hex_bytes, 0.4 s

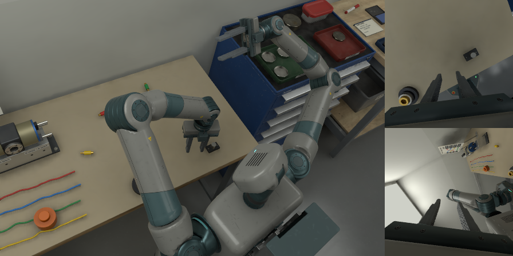R 224 833 889, -78 -7 -62, 30 83 -47, 54. L 196 1225 733, 0 100 -1, 99 1 15, 45. Camera 1316, 13 82 56, 99 -15 0

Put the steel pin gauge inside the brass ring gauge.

8018007FF80080080094D9A6B508A28067F981CA51
